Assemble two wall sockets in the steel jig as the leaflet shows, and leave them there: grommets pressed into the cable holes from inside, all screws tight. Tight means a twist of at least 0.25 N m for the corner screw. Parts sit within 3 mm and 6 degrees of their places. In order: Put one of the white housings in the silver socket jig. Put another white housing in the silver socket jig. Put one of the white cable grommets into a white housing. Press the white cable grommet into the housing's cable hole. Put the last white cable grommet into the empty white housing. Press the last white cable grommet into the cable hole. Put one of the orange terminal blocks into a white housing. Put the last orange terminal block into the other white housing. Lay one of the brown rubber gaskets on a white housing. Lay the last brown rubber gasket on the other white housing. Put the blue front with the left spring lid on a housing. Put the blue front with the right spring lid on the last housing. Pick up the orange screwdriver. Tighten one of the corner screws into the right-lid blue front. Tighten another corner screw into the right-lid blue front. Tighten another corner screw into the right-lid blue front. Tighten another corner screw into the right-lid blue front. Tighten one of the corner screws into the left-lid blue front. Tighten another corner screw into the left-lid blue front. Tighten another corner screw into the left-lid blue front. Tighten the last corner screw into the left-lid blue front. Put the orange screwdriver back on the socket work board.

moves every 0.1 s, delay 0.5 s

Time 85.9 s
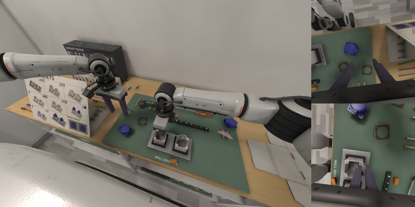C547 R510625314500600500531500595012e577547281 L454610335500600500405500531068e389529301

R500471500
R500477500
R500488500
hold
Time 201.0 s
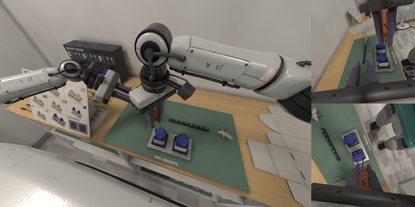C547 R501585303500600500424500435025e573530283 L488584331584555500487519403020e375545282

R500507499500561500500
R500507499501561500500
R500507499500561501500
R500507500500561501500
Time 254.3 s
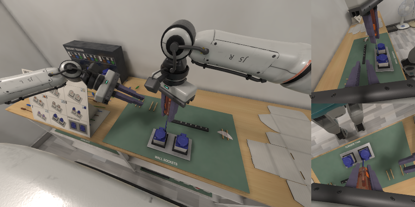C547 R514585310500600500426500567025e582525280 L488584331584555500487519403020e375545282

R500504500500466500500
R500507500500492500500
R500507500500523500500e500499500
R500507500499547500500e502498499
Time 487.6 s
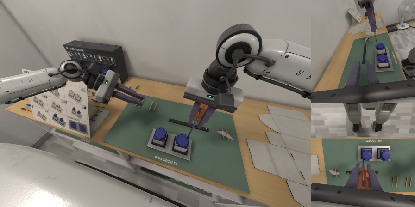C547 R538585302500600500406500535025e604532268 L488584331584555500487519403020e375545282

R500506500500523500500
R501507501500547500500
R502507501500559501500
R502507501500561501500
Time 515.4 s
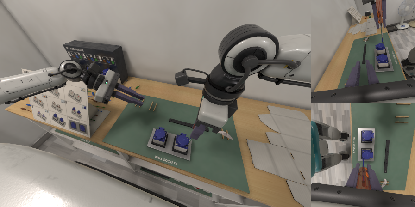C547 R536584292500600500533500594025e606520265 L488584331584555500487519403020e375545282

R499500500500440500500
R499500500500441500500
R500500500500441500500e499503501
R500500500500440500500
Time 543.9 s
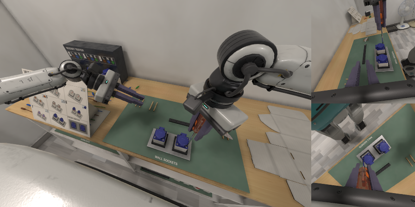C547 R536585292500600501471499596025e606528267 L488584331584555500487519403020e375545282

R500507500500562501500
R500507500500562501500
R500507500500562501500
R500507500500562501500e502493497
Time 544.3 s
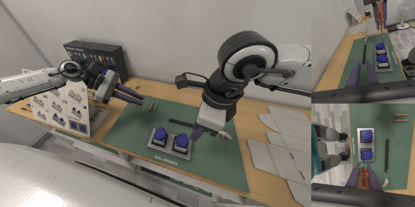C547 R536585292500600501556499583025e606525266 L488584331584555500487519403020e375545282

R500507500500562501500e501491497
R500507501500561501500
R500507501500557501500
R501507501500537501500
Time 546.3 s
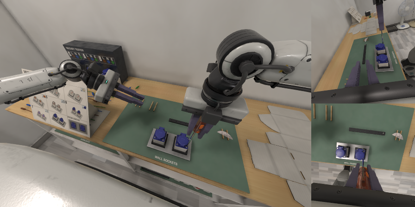C547 R535585292500600500597500478025e606522266 L488584331584555500487519403020e375545282

R500500500500440500500e500506501
R500500500500441500500
R500500500500441500500
R500500500499440500500
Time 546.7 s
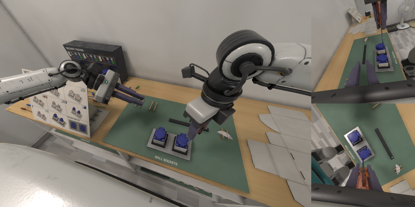C547 R535585292500600500579500562025e606525266 L488584331584555500487519403020e375545282

R500500501499440500500
R500500501500441500500e499503501
R500500500500441500500
R500500500500440500500e500499500
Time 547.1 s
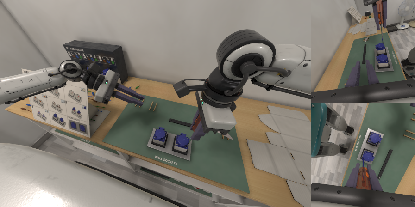C547 R535585292500600500500500600025e605528267 L488584331584555500487519403020e375545282

R499500500500440500500e500491499
R500499500500441500500
R500499500500441500500
R500501500500445500500
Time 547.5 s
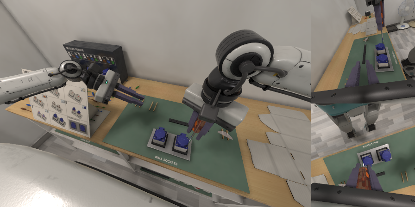C547 R535585292500600500422500563025e605531268 L488584331584555500487519403020e375545282

R500504500500465500500
R500506500500492500500
R500506500500523500500
R500506500500547500500e503497498
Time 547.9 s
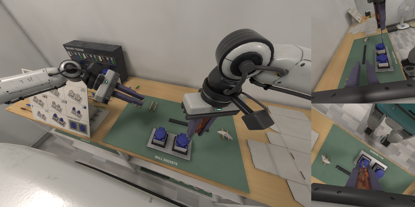C547 R535585292500600500403500478025e605529268 L488584331584555500487519403020e375545282

R501506499501558500500e504495497
R501507499501561501500e505497496
R501507499501562501500e505497496
R501507499500562501500
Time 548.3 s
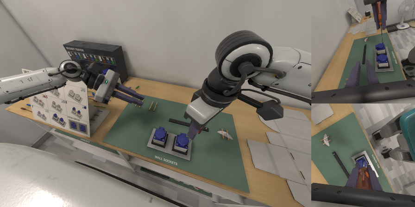C547 R535586293500600500416500445025e605532268 L488584331584555500487519403020e375545282

R501507500500562501500
R501507500500562501500
R501507500500562501500
R501507499500561501500
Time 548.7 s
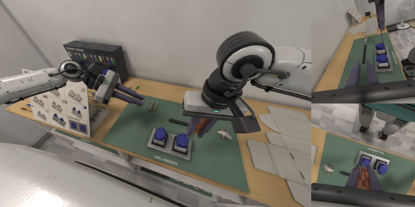C547 R535585292500600501403500526025e606529267 L488584331584555500487519403020e375545282

R501507499500561501500
R500507500500562501500e503493497
R500507500500562501500
R500507500500562501500
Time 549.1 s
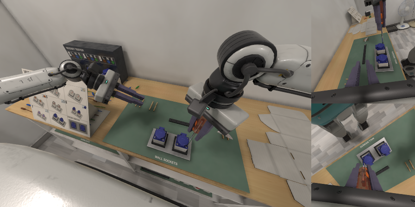C547 R536585292500600501460499592025e606527267 L488584331584555500487519403020e375545282

R500507500500562501500
R500507500500562501500
R500507500500562501500
R500507500500561501500
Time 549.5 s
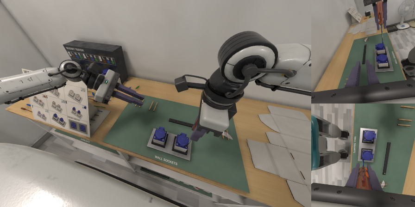C547 R536586292500600501547499588025e606524266 L488584331584555500487519403020e375545282

R500507500500561501500e502493497
R500507500500562501500e501491497
R500507500500562501500e501492497
R500507501500558501500e500494498
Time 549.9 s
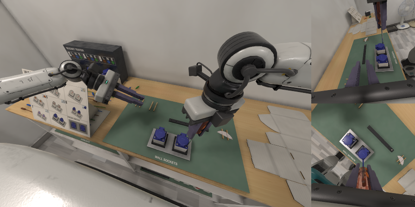C547 R535586292500600501598500518025e606521265 L488584331584555500487519403020e375545282

R501507500500537501500
R501507500
hold
hold
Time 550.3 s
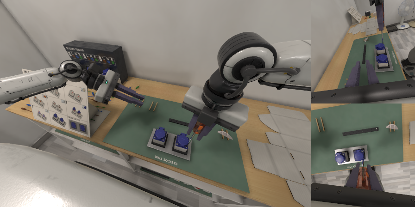C547 R535586292500600501575501434025e606517264 L488584331584555500487519403020e375545282

R500503501499502500500
R500500502499498500500
R500499501499478500500
R500499500500457500500
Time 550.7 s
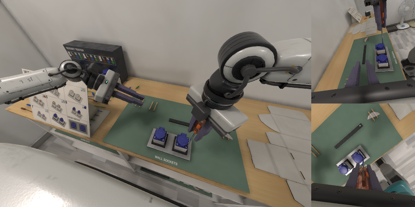C547 R535586292500600501542501409025e606515264 L488584331584555500487519403020e375545282

R500500500500447500500
R500500500500444500500
R500500500500444500500
R501500500500444500500e501506501
R500500500500444500500
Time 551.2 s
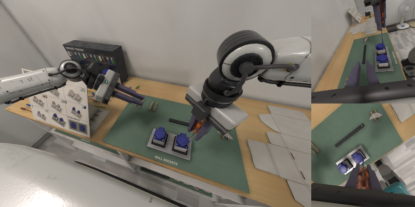C547 R535585292500600500554500416025e605516264 L488584331584555500487519403020e375545282

R500500500500445500500
R500500500500445500500
R500500500500444501500
R501500500500444500500
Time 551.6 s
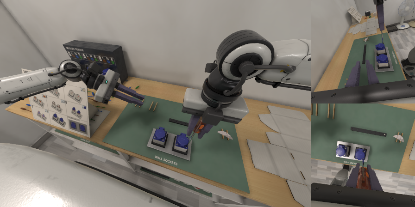C547 R535585292500600500598500482025e606520265 L488584331584555500487519403020e375545282

R501500500500444500500
R500500500500444500500e500505501
R500500500500445500500
R500500501500445500500
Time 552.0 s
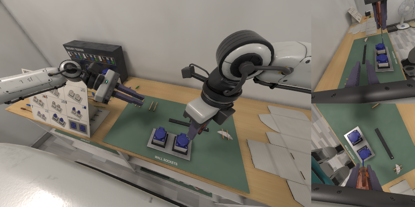C547 R535585292500600500579500561025e606523266 L488584331584555500487519403020e375545282

R500501501500448500500
R500504500500467500500
R499506499500492500500
R500507500500520500500
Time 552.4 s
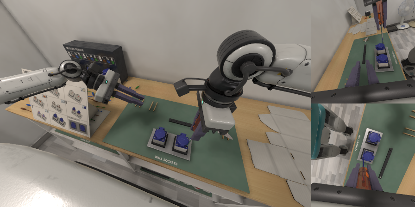C547 R536585292500600500506500600025e606527266 L488584331584555500487519403020e375545282

R500507500500543500500e502495498
R500507499500553501500
R501507498500555501500
R500507498500556501500
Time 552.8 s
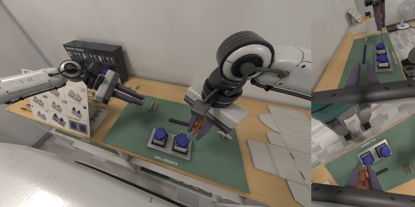C547 R536586292500600500441500581025e606529267 L488584331584555500487519403020e375545282

R500507499500556501500
R500507499500556501500
R500507499500556501500
R500507500500556501500
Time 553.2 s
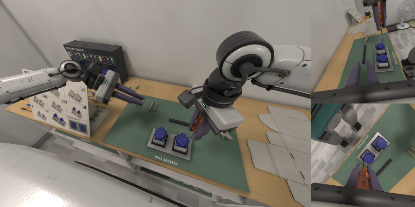C547 R536586292500600500487500599025e606527267 L488584331584555500487519403020e375545282

R500507500500556501500
R500507500500555501500e501494498
R500507500500555501500e502492497
R500507500500556501500
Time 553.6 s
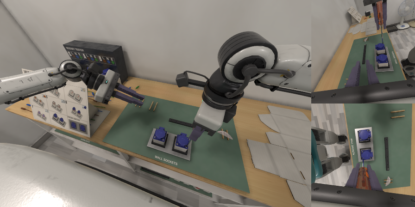C547 R536586292500600501563499578025e606525266 L488584331584555500487519403020e375545282

R500507500500556501500
R500507500500556501500
R500506500500552501500
R500503501499533500500
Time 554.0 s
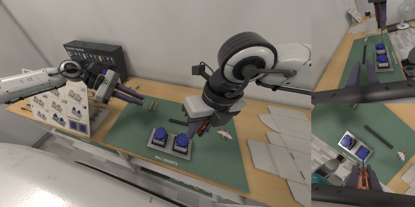C547 R536586292500600501600500508025e606522266 L488584331584555500487519403020e375545282

R500500502499509500500
R500499501499479500500
R500500500500458500500
R500504500500464500500
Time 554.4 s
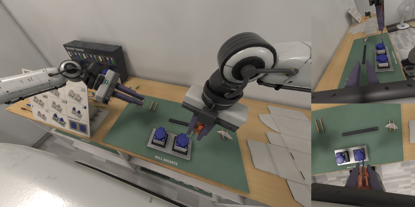C547 R535586292500600501575501433025e606519265 L488584331584555500487519403020e375545282

R500508500500481500500
R500508500500493500500
hold
hold
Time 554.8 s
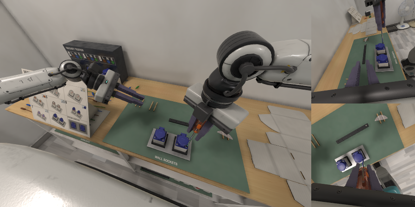C547 R535586292500600500565500424025e606519265 L488584331584555500487519403020e375545282

R500508500500500500500
R500508500500501500500
R501508500500508501500
R501508499500515501500
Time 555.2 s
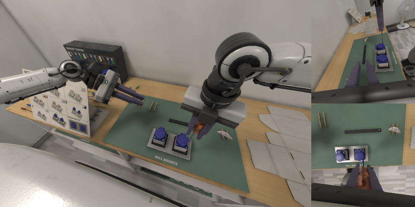C547 R535586292500600500587500451025e606521266 L488584331584555500487519403020e375545282

R501508499500515501500
R500508500500511500500
R500508500500510500500
R500508500500510500500
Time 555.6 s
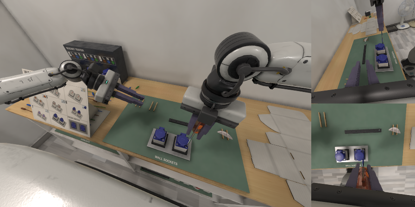C547 R535586292500600500587500451025e605521266 L488584331584555500487519403020e375545282

R500509500500510501500
R500509500499510501500
R500508500499511500500
R500508500500510500500
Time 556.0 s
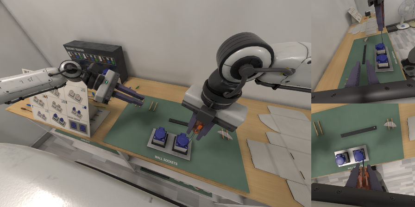C547 R535586292500600501577501436025e606520265 L488584331584555500487519403020e375545282

R501508500500513501500
R501508500500517501500
R500508500500520500500
R500508500500521500500e499498500
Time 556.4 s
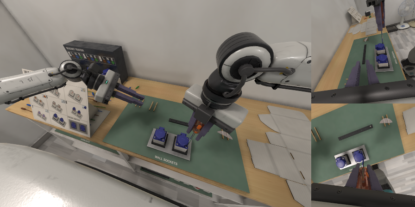C547 R535586292500600501568500426025e606520265 L488584331584555500487519403020e375545282

R501508501500515500500e500497499
hold
hold
R501494500
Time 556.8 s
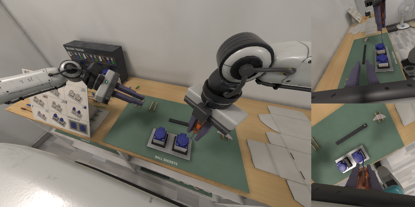C547 R535586292500600501552501415025e606519265 L488584331584555500487519403020e375545282

R502481501500498500500
R505475505500484500500
R510481508500469500500
R514491512500457500500
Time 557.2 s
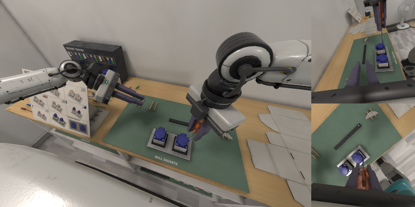C547 R535586292500600501538501407025e605517265 L488584331584555500487519403020e375545282

R516498513500450500500
R517500514500448500500
R517500514500447500500
R517501514501447499500
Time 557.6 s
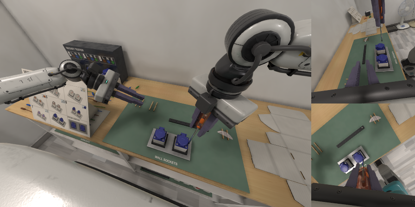C547 R537578293500600501553501415025e606515264 L488584331584555500487519403020e375545282

R517501514501447499500
R517500514500447500500
R517500513500447500500e504504497
R517501514501447500500
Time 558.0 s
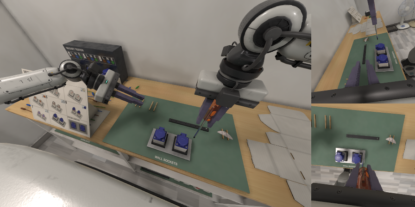C547 R544577299499600500596501473025e609519262 L488584331584555500487519403020e375545282

R517501514501447500500
R516501513500447500500
R517500514500447499500
R517500514500447499500
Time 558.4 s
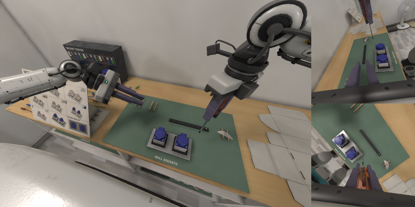C547 R551577305499600500586501550025e611524262 L488584331584555500487519403020e375545282

R517500513500447500500e501499499
R516500513500447500500e502491496
R516500514501447500500e500493499
R517500514501447500500
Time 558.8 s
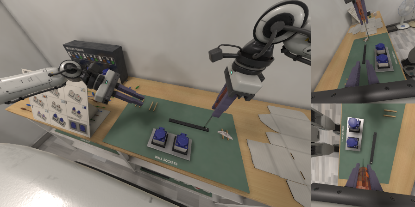C547 R559578311499600500524500597025e612527260 L488584331584555500487519403020e375545282

R517502513500449500500
R512508510500462500500
R506513506501478499500
R503509502501490499500
